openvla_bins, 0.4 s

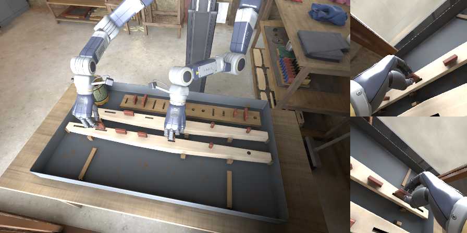R -342 25 761, 1 58 81, -17 80 -57, 8, tips 15 34 124, 24 57 126, 6 56 125, -10 42 56, -22 42 51. L -16 68 725, -1 62 78, 19 -77 61, 7, tips 15 -37 124, 24 -59 125, 6 -59 125, -10 -43 56, -22 -41 51. Base. Camera 744, -1 -59 -80

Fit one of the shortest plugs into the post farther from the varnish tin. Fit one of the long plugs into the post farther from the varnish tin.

128 136 138 128 128 127 0 128 128 128 128 128 128 128 128 128 128 128 128 128 128 128 129 135 139 123 127 130 0 128 128 128 127 128 127 128 128 128 128 128 128 128 128 128 128 128 128
